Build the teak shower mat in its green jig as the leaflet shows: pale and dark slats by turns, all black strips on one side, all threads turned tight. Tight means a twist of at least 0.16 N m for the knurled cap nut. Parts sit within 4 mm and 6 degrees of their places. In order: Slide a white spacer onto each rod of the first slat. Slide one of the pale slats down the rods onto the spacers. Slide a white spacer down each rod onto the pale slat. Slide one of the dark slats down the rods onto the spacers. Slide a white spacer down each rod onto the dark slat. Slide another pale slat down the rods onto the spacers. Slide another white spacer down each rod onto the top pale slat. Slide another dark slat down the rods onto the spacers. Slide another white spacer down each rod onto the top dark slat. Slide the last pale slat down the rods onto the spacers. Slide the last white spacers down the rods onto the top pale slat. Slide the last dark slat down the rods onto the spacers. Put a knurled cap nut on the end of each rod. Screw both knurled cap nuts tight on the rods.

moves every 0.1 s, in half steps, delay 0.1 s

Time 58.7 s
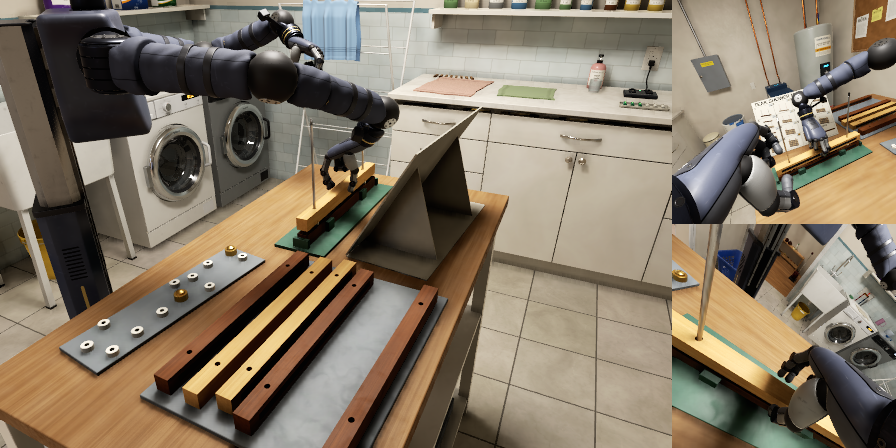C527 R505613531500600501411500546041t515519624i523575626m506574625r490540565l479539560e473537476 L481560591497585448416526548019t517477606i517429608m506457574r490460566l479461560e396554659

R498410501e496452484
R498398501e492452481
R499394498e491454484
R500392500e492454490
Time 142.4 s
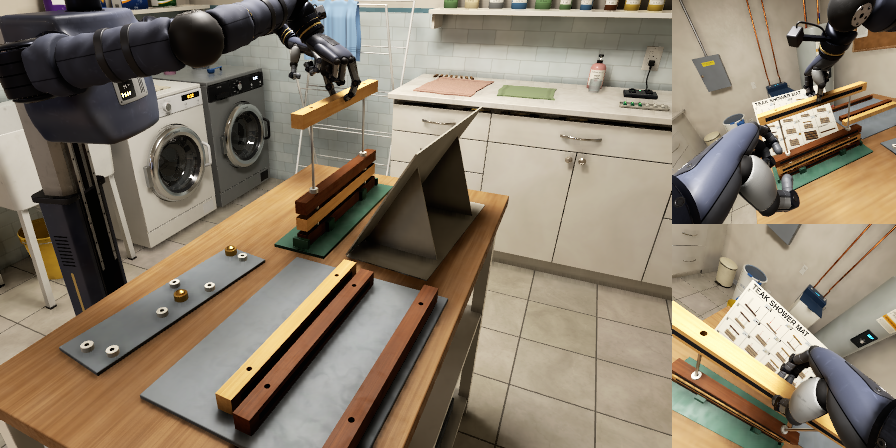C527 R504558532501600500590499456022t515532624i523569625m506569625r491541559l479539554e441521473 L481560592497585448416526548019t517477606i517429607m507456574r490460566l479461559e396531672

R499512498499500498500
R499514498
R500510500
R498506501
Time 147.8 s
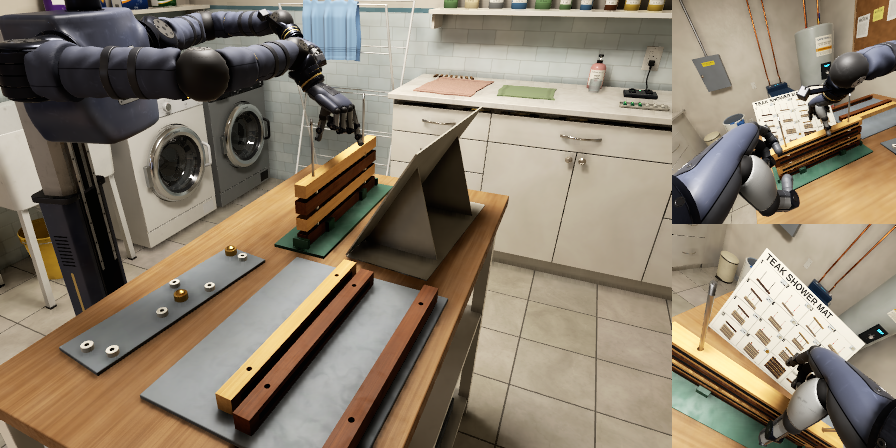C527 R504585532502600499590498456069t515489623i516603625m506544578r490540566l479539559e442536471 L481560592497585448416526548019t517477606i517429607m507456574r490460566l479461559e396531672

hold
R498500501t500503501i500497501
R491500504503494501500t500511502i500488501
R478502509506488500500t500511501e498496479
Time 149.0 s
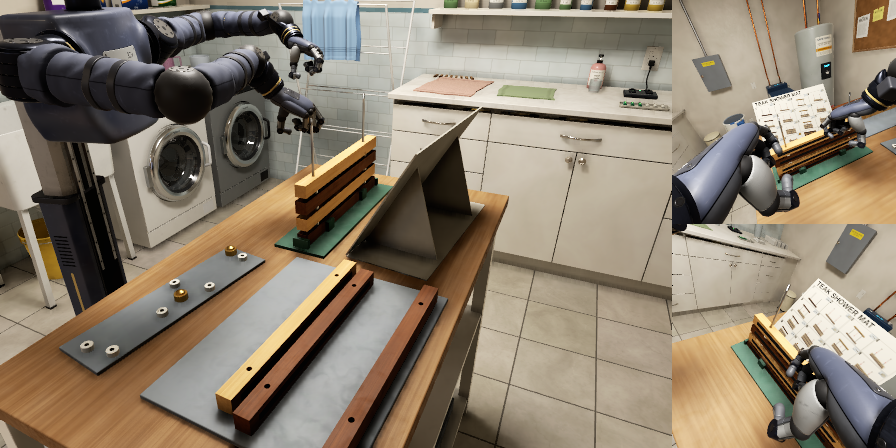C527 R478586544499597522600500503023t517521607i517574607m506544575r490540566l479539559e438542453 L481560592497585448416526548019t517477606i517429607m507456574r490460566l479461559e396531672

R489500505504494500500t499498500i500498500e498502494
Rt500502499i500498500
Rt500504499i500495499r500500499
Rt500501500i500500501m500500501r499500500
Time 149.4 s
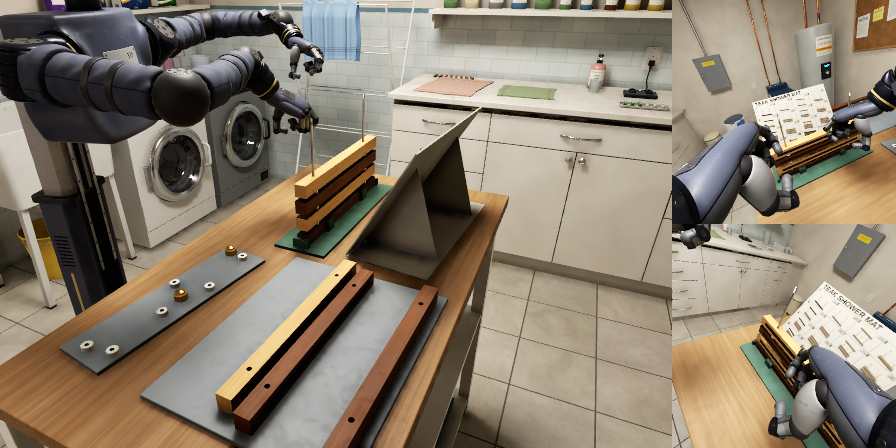C527 R477586545499597524600500505018t516523606i517569607m506544574r490540565l479539559e437542452 L481560592497585448416526548019t517477606i517429607m507456574r490460566l479461559e396531672

R500500500t501501500i500501500
Rr500500501e496536502
Ri500501500e492576512
Re487588516
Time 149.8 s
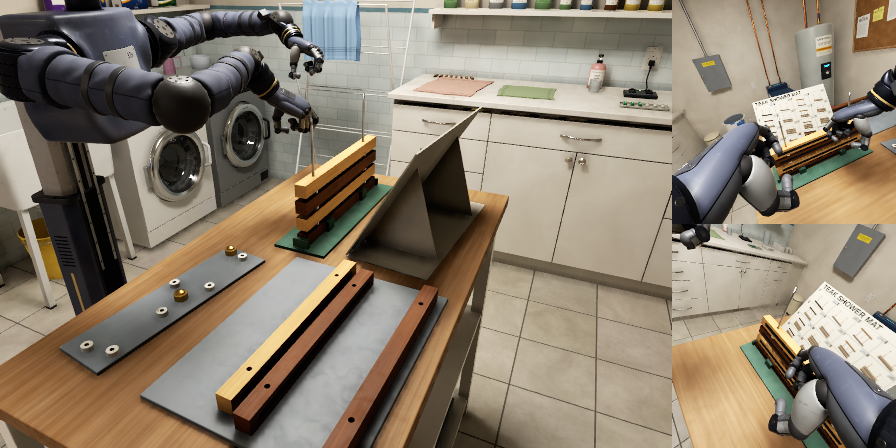C527 R477586545499597524600500505018t517524606i517570607m506544575r490540566l479539559e436550453 L481560592497585448416526548019t517477606i517429607m507456574r490460566l479461559e396531672

Re483586522
Re480586530
Re478582537
Re476576542
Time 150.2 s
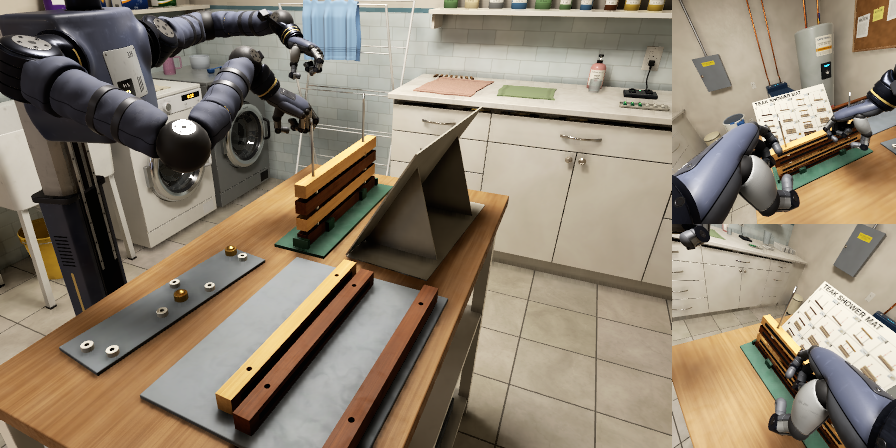C527 R477586545498597524600500505018t517524606i517570608m506544575r490540566l479539559e432569459 L481560592497585448416526548019t517477606i517429607m507456574r490460566l479461559e396531672

Re472574548
Re468570554
Re466564559
Re466554559
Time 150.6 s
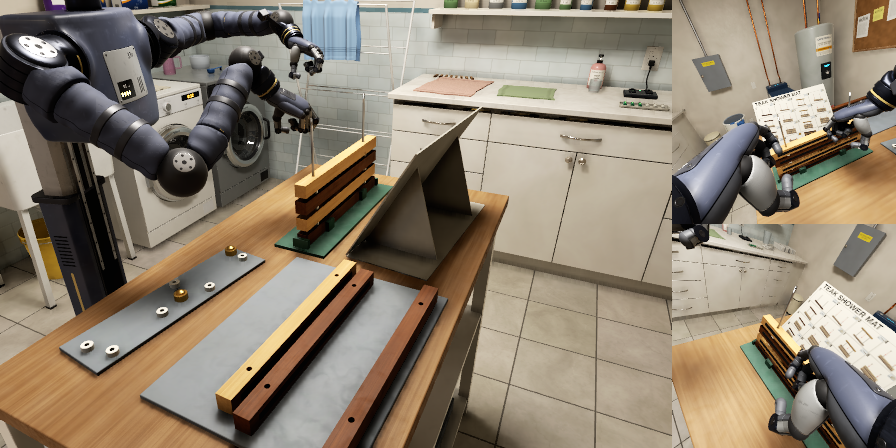C527 R477586545498597524600500506018t517524606i517570608m506544575r490540566l479539559e425584470 L481560592497585448416526548019t517477606i517429607m507456574r490460566l479461559e396531672

Re479532539
hold
hold
hold
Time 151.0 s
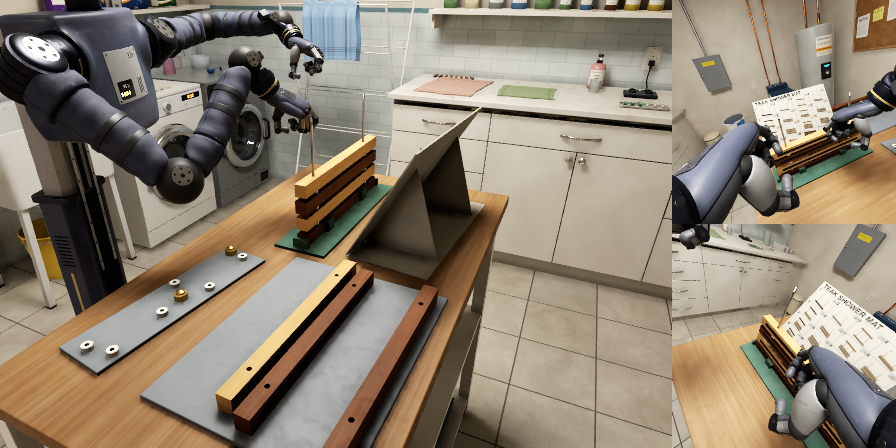C527 R477586545498597524600500505018t517524606i517570608m506544575r490540566l479539559e423589475 L481560592497585448416526548019t517477606i517429607m507456574r490460566l479461559e396531672

hold
R494504485e498498479 L495506489500498500500
R487508469e490504461 L491514473501496502500
R476516443502500499500 L488526449502494504500
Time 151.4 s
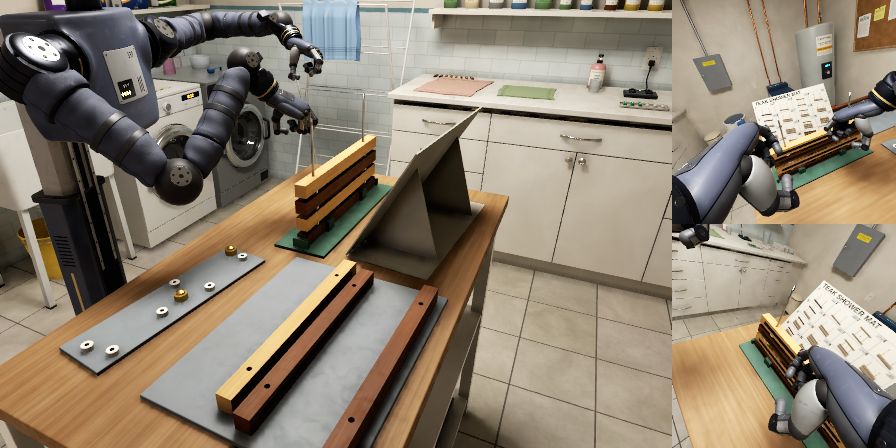C527 R475587542499597524600500505018t517524606i517570608m506544575r490540566l479539559e422589471 L480561590497585448415525546019t517477606i517429607m507456574r490460566l479461559e397532672

R466522423504500500500 L481536428502490504500
R462524412 L477542417504488505500
R460526408503498501500 L476544415504488505500
R460526408503498501500 L478544416502488504500
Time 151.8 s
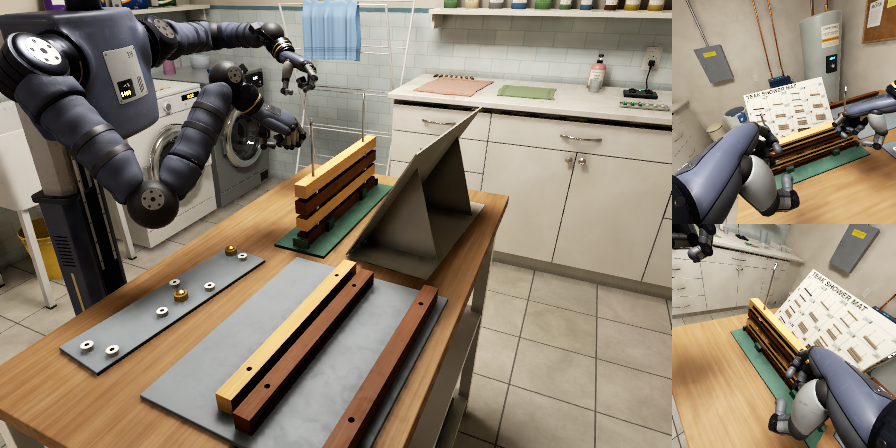C527 R467592523499596527600500506018t517524606i517570608m506544575r490540566l479539559e410595454 L475571573498587450411521540019t517477606i517429607m507456574r490460566l479461559e405543669

R462526407503500501500 L478544416502486504500e561572464
R462526407503500501500 L478544414504486505500e567578453
R459526406503500501500 L478544414504486505500
R459526406503500501500 L478544414504486505500
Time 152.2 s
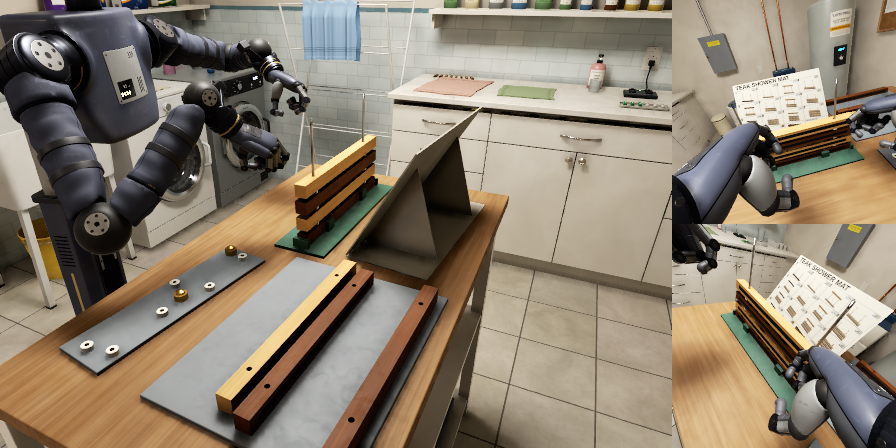C527 R459598503499596529600500506018t517524606i517570608m506544575r490540566l479539559e391597436 L471581554499588452407517531019t517477606i517429607m507456574r490460566l479461559e419560659

R460528408504500500500 L478544414503488503500
R461526410 L478544416503488503500
R460526408503500501500 L477544417504488505500
R460526408503500501500 L476544415504488505500
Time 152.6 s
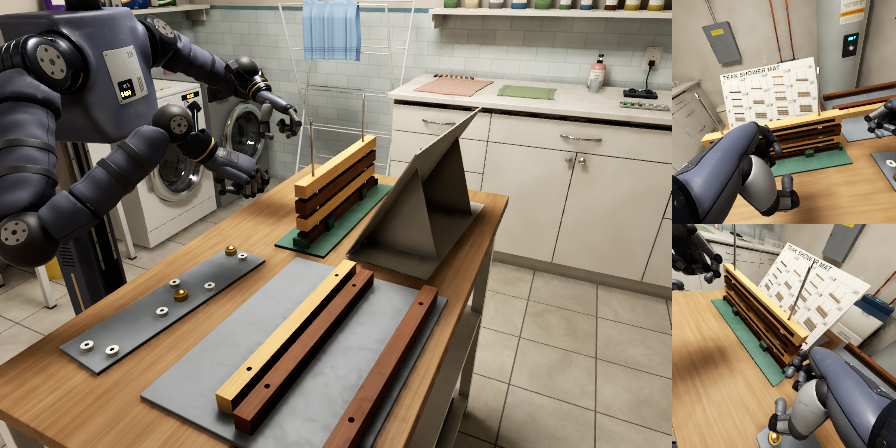C527 R450604482499595531600500506018t517524606i517570608m506544575r490540566l479539559e367591420 L466591535501589454403513523019t517477606i517429607m507456574r490460566l479461559e430579639

R460528408504500500500 L476546415504486505500e529558397
R460528408 L476546415504486505500e521550398
R462526407503500501500 L478544416502488506500e510546399
R462526407503500501500 L478546416502488506500e502542400
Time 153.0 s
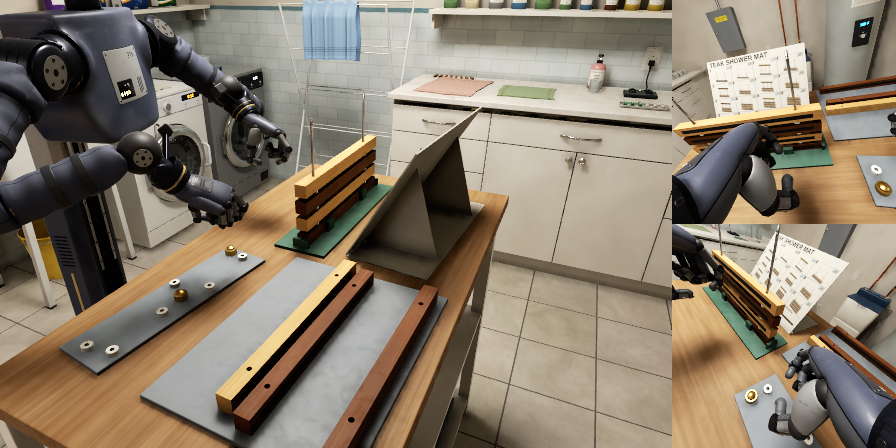C527 R441610462498594534600500506018t517524606i517570608m506544575r490540566l479539559e345575410 L460601516501590456401508513019t517477606i517429607m507456574r490460566l479461559e435591616

R460526408503500501500e424452494 L477546417504488505500e498536399
R458526409503500501500e432480513 L476544415503488503500e492530402
R458528409503500501500 L476544415503488503500e487524404
R460528408503500501500 L477544417502488506500e481518406
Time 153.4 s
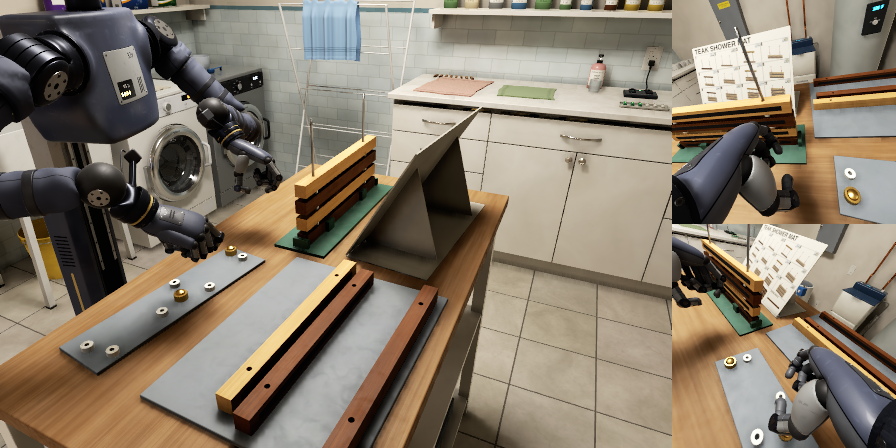C527 R432615442498593536600500506018t517524606i517570608m506544575r490540566l479539559e330568411 L455611497502591459400505504019t517477606i517429607m507456574r490460566l479461559e433597594

R463526409503500501500 L477544418502488506500e479514411
R465524419503500501500 L481540428502490504500e479510422
R470520432 L485532441502490504500e481504437
R479514455 L489520461e491496456
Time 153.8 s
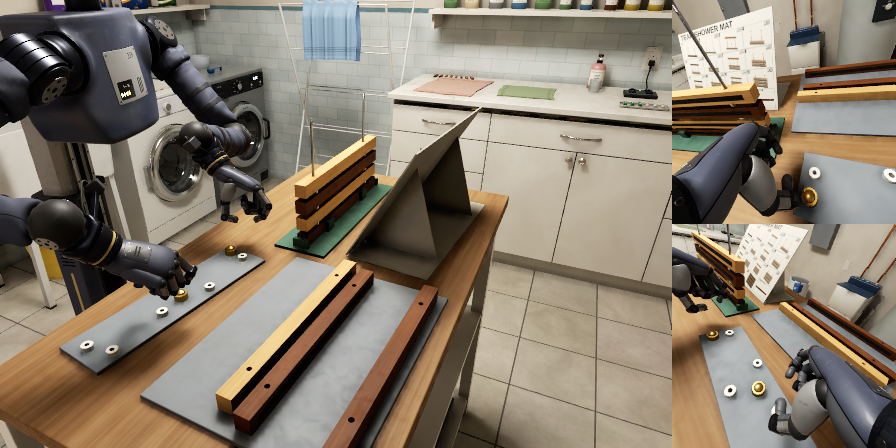C527 R424620424498592538600500505018t517524606i517570608m506544575r490540566l479539559e323570416 L451620481502592461400501496019t517477606i517429607m507456574r490460566l479461559e429600577

R488508475500498500500 L493510477500496500500e504492477
R495504489 L498504490500498500500e511490489
Le514488498
hold
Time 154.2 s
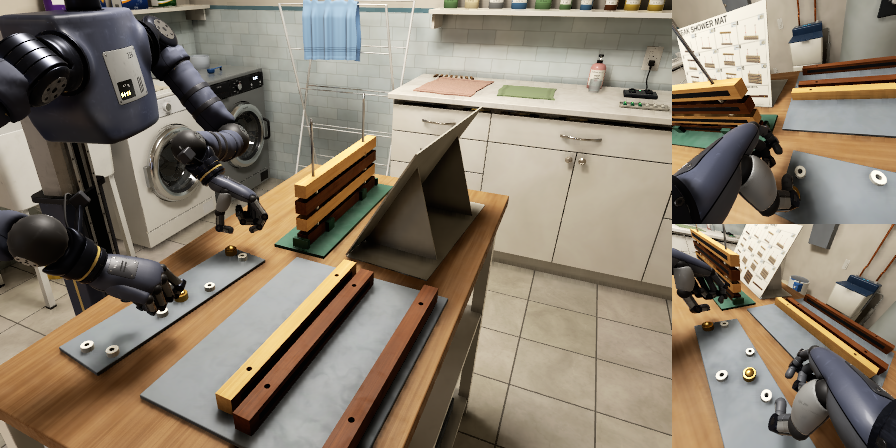C527 R423622420498592538600499506018t517524606i517570608m506544575r490540566l479539559e323571416 L450622478503592461400500494019t517477606i517429607m507456574r490460566l479461559e430597573

Le514490503
hold
hold
hold
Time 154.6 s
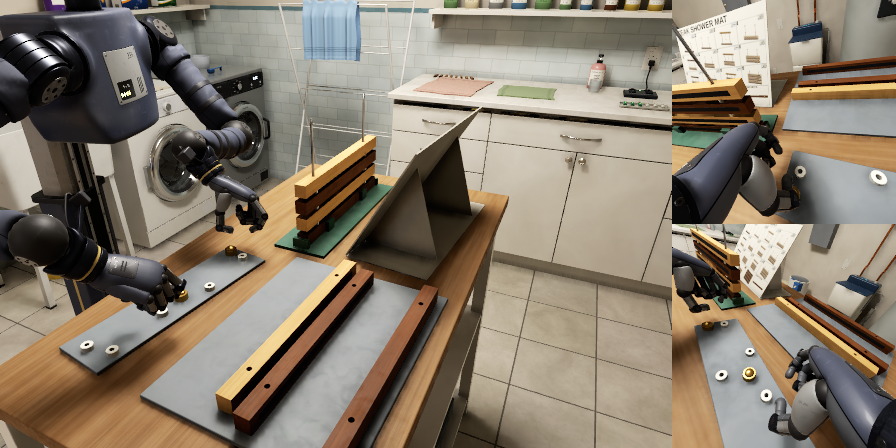C527 R423622420498592538600500506018t517524606i517570608m506544575r490540566l479539559e323571416 L450621478503592461400500494019t517477606i517429607m507456574r490460566l479461559e432596574

hold
hold
L499500503
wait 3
R498508505 L500510496e504494498
R498518512 L500520489e508490494
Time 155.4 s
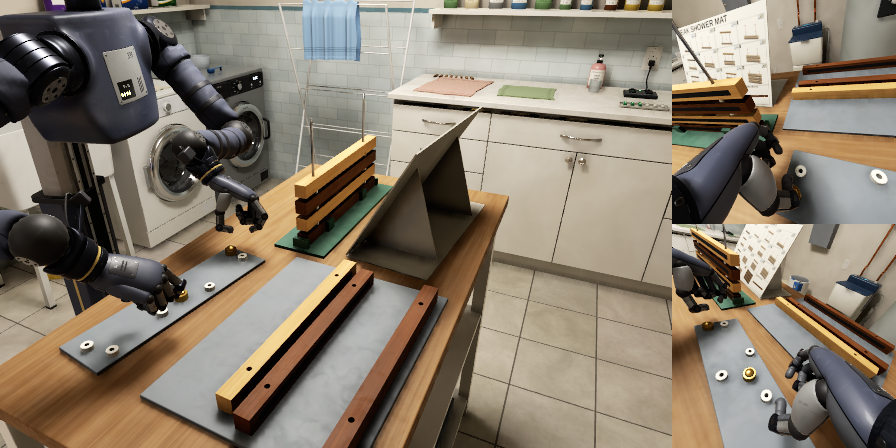C527 R423622420498592538600500506018t517524606i517570608m506544575r490540566l479539559e323571416 L450622478503592461400500494019t517477606i517429607m507456574r490460566l479461559e432596574

R499532520501502502500 L501530480e510488487
R497540525 L501542476e510486483
R498540520502500499500 L502542480e511484485
R499538513 L501536487e504492490
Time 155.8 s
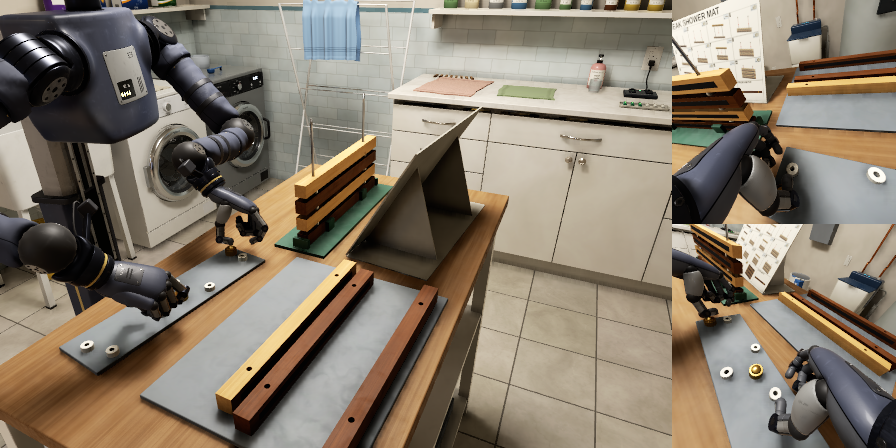C527 R422629424497592539600501506018t517524606i517570608m506544575r490540566l479539559e323573418 L450630473503592461400500494019t517477606i517429607m507456574r490460566l479461559e434593570

R499528509 L501526493
R500518504 L501518497
R501508502
hold
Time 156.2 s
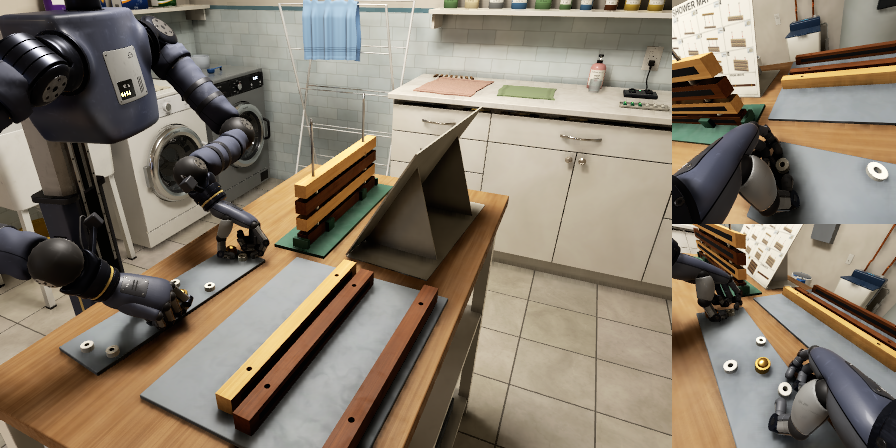C527 R422635426498592539600500506018t517524606i517570608m506544575r490540566l479539559e323575419 L451635472503592461400500494019t517477606i517429607m507456574r490460566l479461559e434593570

hold
L499486509
L500468515
Rt499499500 L499454520
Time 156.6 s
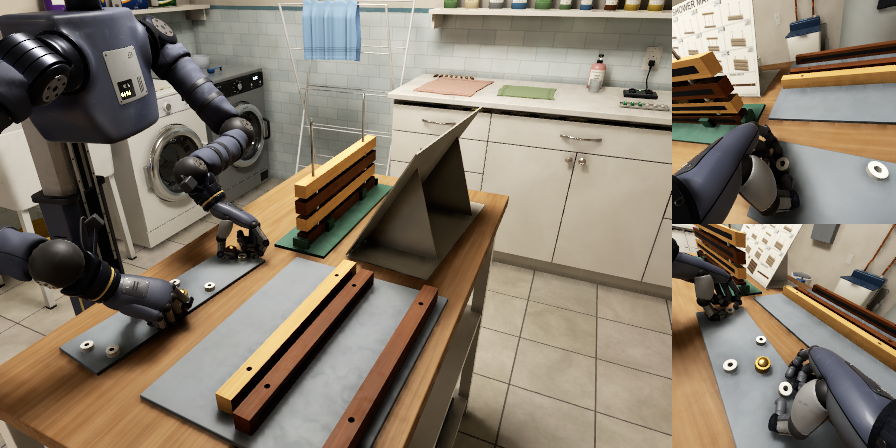C527 R422635426498592539600500506018t517524606i517570608m506544575r490540566l479539559e323575419 L450633473503592461400500494019t517477606i517429607m507456574r490460566l479461559e435593571

L498448522e528478515
L499456520e528474510
L501470513
L498486505
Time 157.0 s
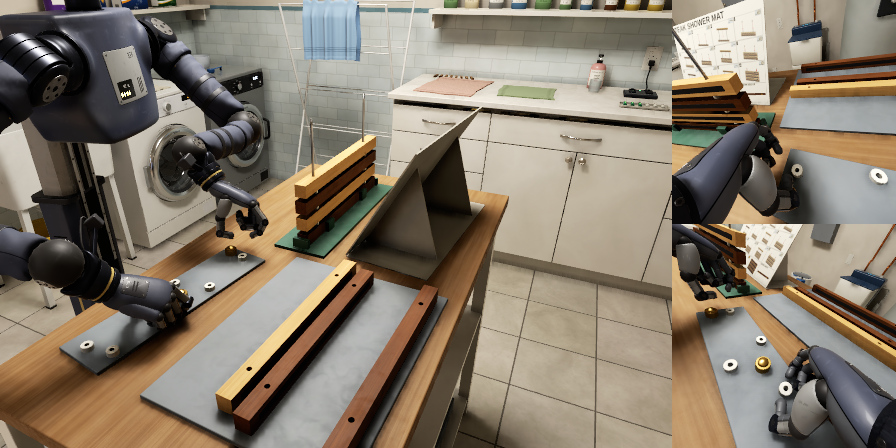C527 R422635426498592539600500506019t517523606i517570608m506544575r490540566l479539559e323575419 L450623477503592461400500494019t517477606i517429607m507456574r490460566l479461559e439589574

L499496503
hold
Rt500500501
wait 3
L502498499501500502500
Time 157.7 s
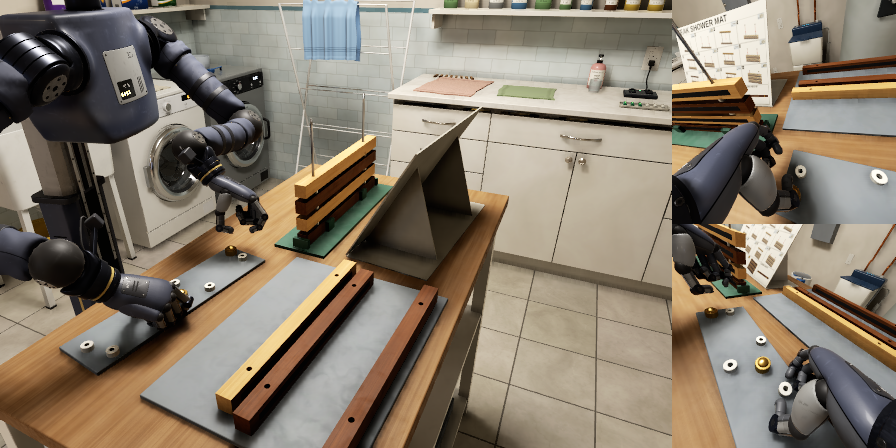C527 R422635426498592539600500506019t517523607i517570608m506544575r490540566l479539559e323575419 L450622478503592461400500494019t517477606i517429607m507456574r490460566l479461559e439589574

hold
hold
hold
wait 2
L500508494
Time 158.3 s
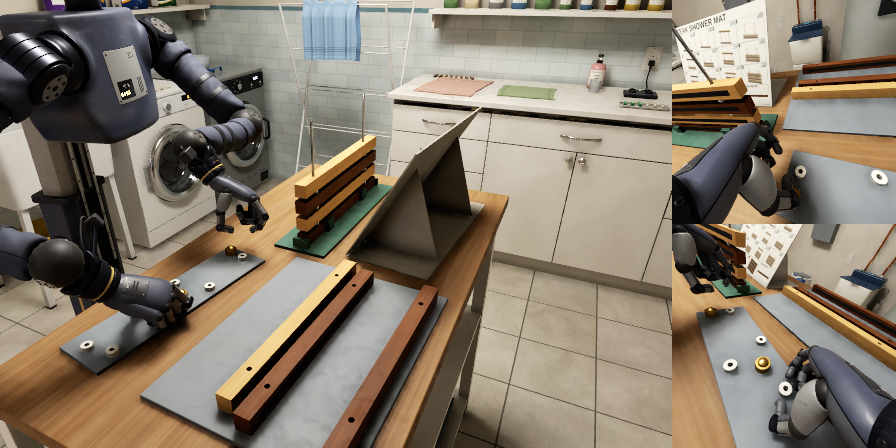C527 R422635426498592539600500506019t517523607i517570608m506544575r490540566l479539559e323575419 L450622478502592461400500494019t517477606i517429607m507456574r490460566l479461559e439589574

L500520489
L501532482
L502540478499502498500
L501542480
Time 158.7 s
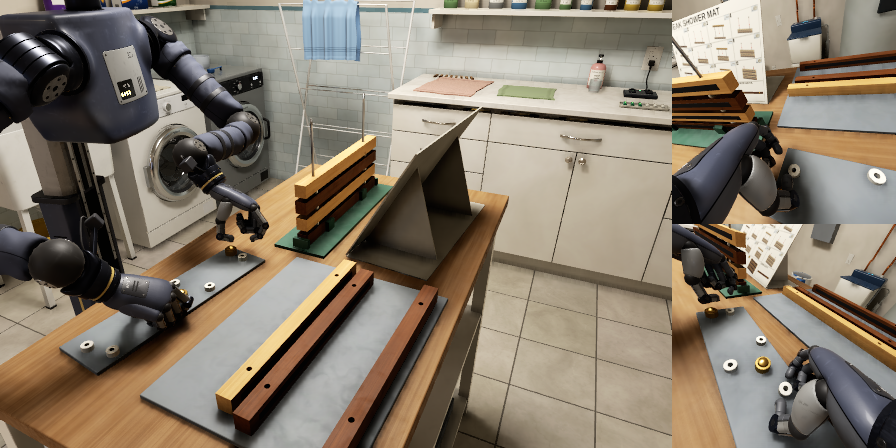C527 R422635426498592539600500506019t517523607i517570608m506544575r490540566l479539559e323575419 L451628474502592461400500495019t517477606i517429607m507456574r490460566l479461559e437590571

Rt500500499 L499538487e491506489
L500528494
L501518497
R500500500
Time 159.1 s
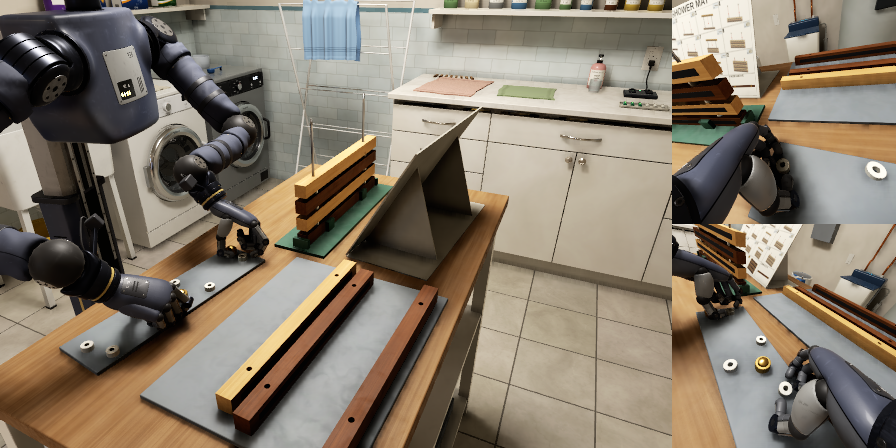C527 R422635426498592539600500506018t517523606i517570608m506544575r490540566l479539559e323575419 L451635472502592461400500495019t517477606i517429607m507456574r490460566l479461559e435592570

L500502500
Rt500500501
hold
Rt500503500i500496500 Lt500496500i500504500
Rt500505500i500495500 Lt500495500i500505500
Ri500495500
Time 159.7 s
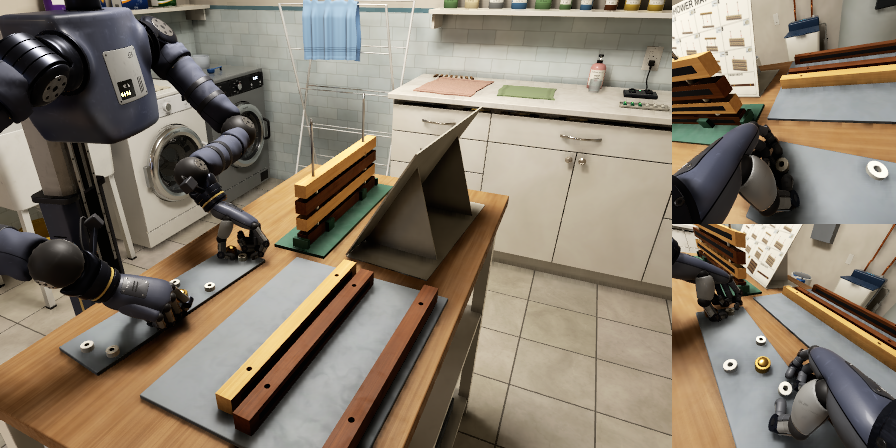C527 R422635426498592539600500506016t517525606i517568608m506544575r490540566l479539559e323575419 L451635472502592461400500495016t517475606i517431608m507456574r490460566l479461559e435592570

Ri500495500 Li500505500
Rt500502500i500495500 Li500505500
Rt500502500i500495500 Lt500498500i500505500
Rt500503500i500495500 Lt500497500i500505500
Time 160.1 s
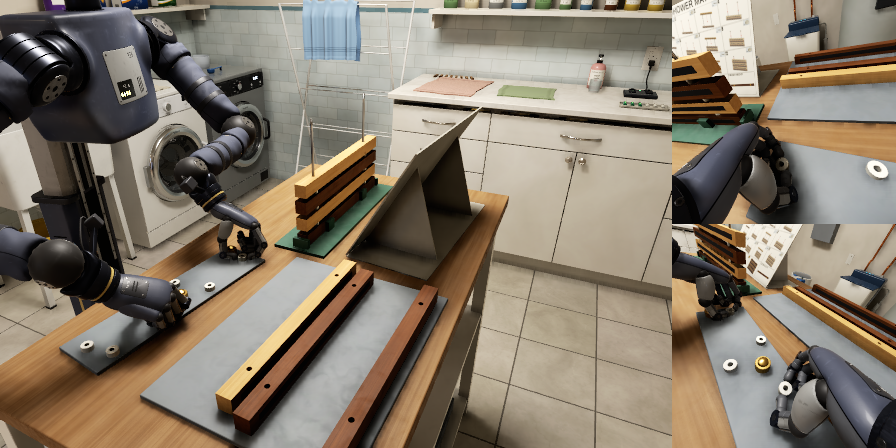C527 R422635426498592539600500506009t517529606i518563608m506543575r490540566l479539559e323575419 L451635472502592461400500495010t517471606i518437608m507456574r490460566l479461559e435592570

Ri500497500 Lt500496500i500505500
Rt500501499i500497498m500500499r500500499 Lt500500499i500502499m500500499
Rt500504498i501495497m500500497r500500497l500501498 Lt501497498i501504497m500500497r500500498l500500499
Rl501500497 Lt501493497i502507496r500500497l500500497
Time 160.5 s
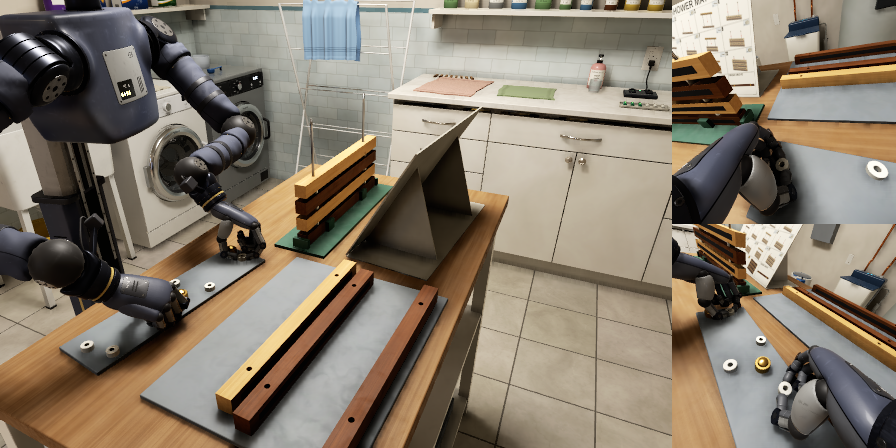C527 R422635426498592539600500506007t517530606i518561608m506543574r490540566l479539559e323575419 L451635472502592461400500495008t517471606i518440608m507456574r490460566l479461559e435592570

Rt500501499i500497499m500500497r500500497l501500497 Li501506496m500500497
R500498500m500500497r500500497l500500498 L500498500t500492497i501509496m500500497r500500497l501500498
R500488500i501497498m500500497r500500497l500500498 L500484500t500493497m500500497r500500497l501499498
R501476502m500500497r500500497l500501498 L501466502m500500497l501499498
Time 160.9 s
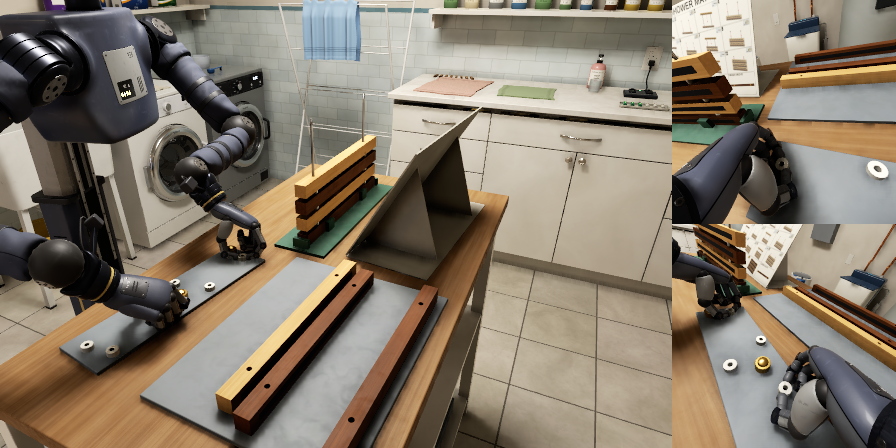C527 R422634426498592539600500506007t518530606i518561608m506544570r490540562l479539556e323575419 L451635472502592461400500495006t518469606i518439608m507456570r490460562l479460556e435591570

R502460504t500503499i501495498m500500497r500501498 L504446509m500500497r500500497l500500498
R506448508 L509434522500502500500m500500497l500500498e528476515
R517442521m500501498r499501499l500501499 L519430542500506500500m500500497r500499497l500500498
R530440535 L529430560500510500500
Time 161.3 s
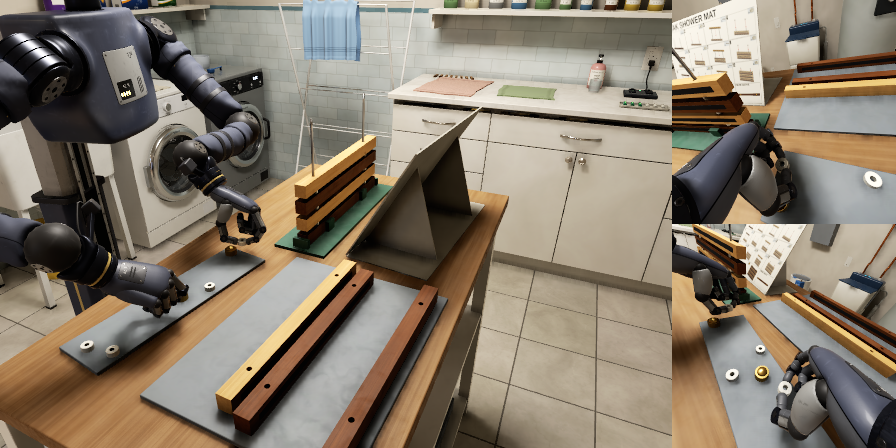C527 R423625427498592539600500506006t518531606i518561608m506544566r491541559l479540554e323571416 L452622475502592461400500496006t518469607i518439608m507456566r490460559l479460553e441587574

R541444546 L536432572500510500500m500499498r500499498l500499498
R545446553 L537432575501510502500e536466578
R546448555 L537432575501512502500e533460580
R546448555 L537432574500512500500m500499499r499499499l500499500e524460581
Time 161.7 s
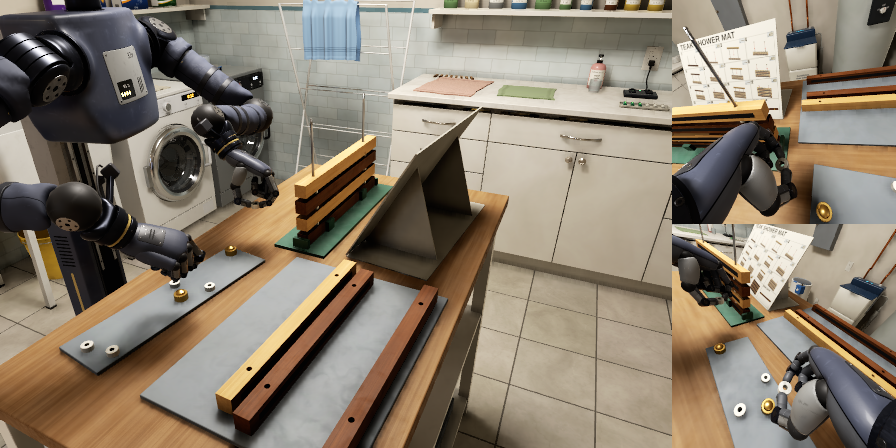C527 R432613438498592539600500506007t518531606i518561608m506545565r490541559l478541553e331566410 L460607491498592461400500504007t518469607i518439608m507455564r490459557l478459551e448580591

R547448556 L536432572500514500500e520458580
R546450555r500501499 L535432570500514500500t499494497i501508496m500500499r500499499e515456578
R541456548e564432465 L531438561500514500500t499495497r500499499
R533462538t499503498i501494497m500500499l500500499e552456479 L527446550500514500500t499498498i501505497
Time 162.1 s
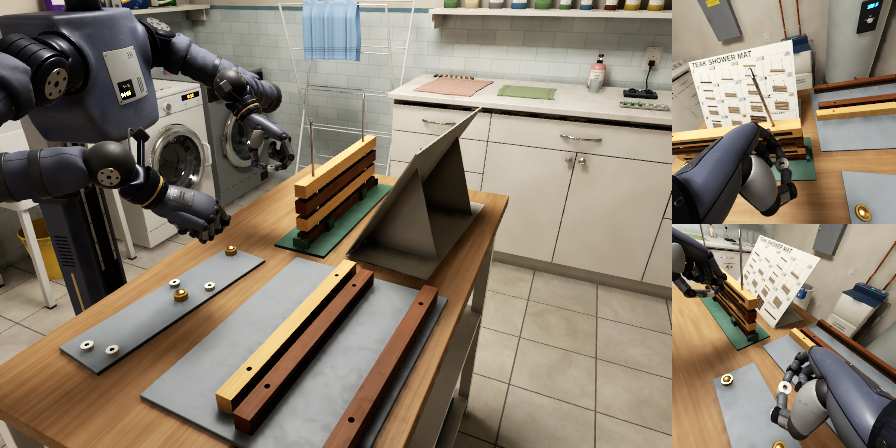C527 R442601450497592539600500506006t518531606i518561608m506545565r490542558l478541553e345554401 L467591507495592461401501514007t518469607i518439608m507455563r490458556l478458551e452571608

R532464535t499504498i501493497m500500498r500501498e543524500 L528450547500514500500m500500501r500500501
R537458543t499503498l500501498e559576517 L530440552501518502500m500500502l501501501
R545452553t500502499i501495498l500501499e578580522 L535428559501522502500
R550448558m500500501r500500501l501500500 L541424563500524500500
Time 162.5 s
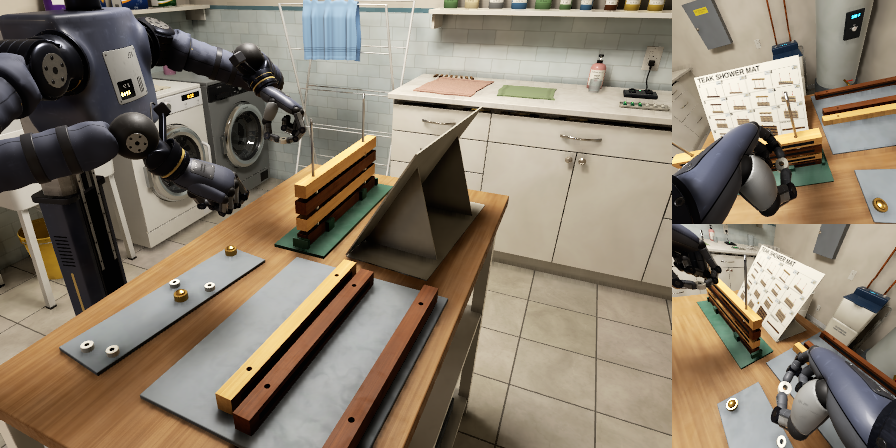C527 R450593459498592539600500506006t518531607i518561608m506545564r490543557l478541551e359565403 L473579518489592462404500527007t518469606i518439608m507455564r490458557l479459552e452561621

R550446558 L542424565500526500500
R549446556 L544426566500528500500
R546446555 L549432566500528500500
R546448555 L556446568500528500500
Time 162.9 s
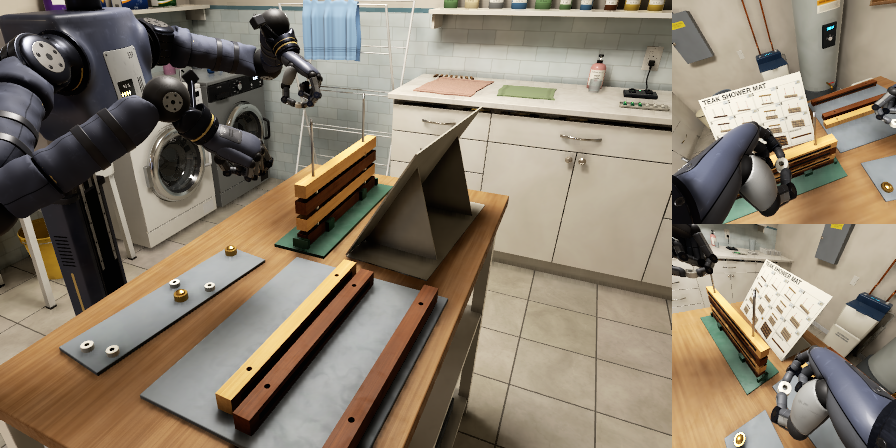C527 R461581471497592539600500506006t518531607i518561608m506545565r490542558l479541552e381572410 L483562533482592465411500546007t518469606i518439608m507455564r490458557l479459552e449552632

R548448554 L565460573500526500500
R548448554 L571476577500522500500m500501501r500500501
R547448556 L572490576500520500500t499497498i501507497m500501500r499500500
R546448555 L574502575500518500500t499496498m500500499
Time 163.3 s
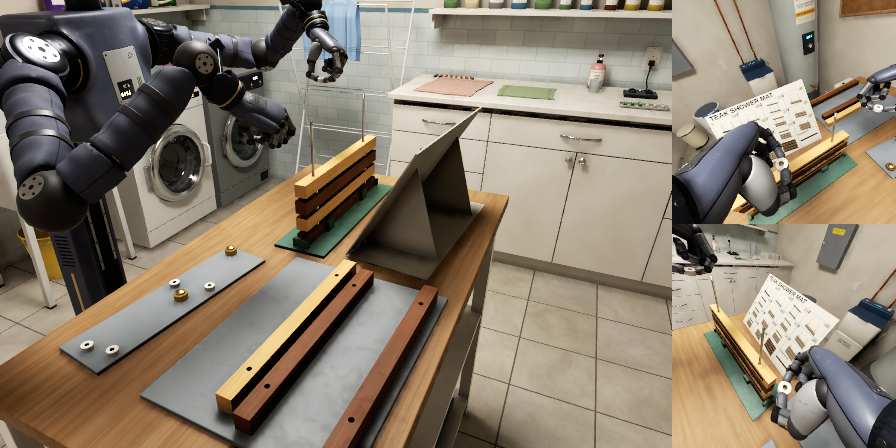C527 R472569483497592539600500506006t518531607i518561608m506545565r490542558l479541552e402571419 L497554549476592469421500561007t518469606i518439608m507456565r490458558l479459552e448549635

R547450552 L575508573500516500500t500495498i502508496r500499499l500499499
R551460544 L577512566502514499500t500494497i502509495
R553472534 L577516557502512499500i502510495m500500499r500499499
R552492516 L572522527502510499500
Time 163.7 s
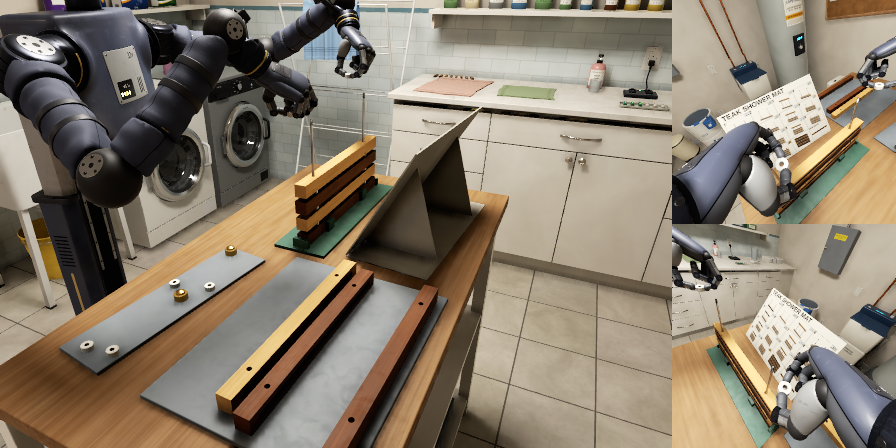C527 R483560494497592539600500506006t518531607i518561608m506545565r490542558l479541552e417565429 L514556565472592472429500570007t517469606i518439608m507455564r490457557l478458551e451547631

R549508499t499502498i501494497l500500501 L560526495
R534512493i501495497 L542522481t500493497r500500499
R519508492 L523512482501500497500
L510504492
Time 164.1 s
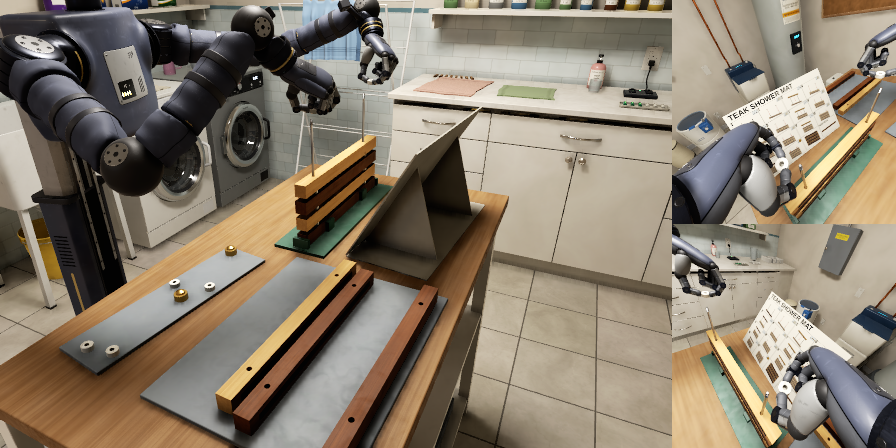C527 R492561494497592539600500506006t518531606i518561608m506545565r490543558l478541553e420565432 L526561565471592473432500573007t517469607i518439608m507455563r490457556l478458551e456545621

R501500502
L501500502
hold
L501500497
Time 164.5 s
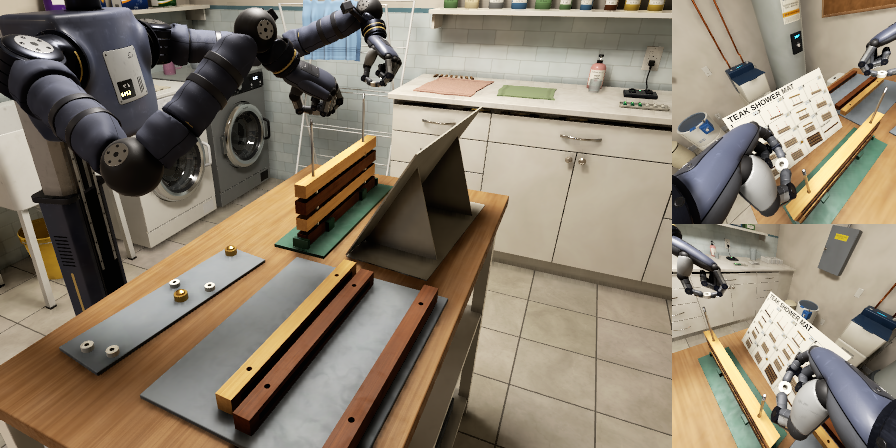C527 R493561495498592539600500506006t518531606i518561608m506545565r490543558l478541553e420565432 L527561565472592473432500573007t517469607i518439608m507455563r490457556l478458551e456545621

hold
R499498498
hold
hold
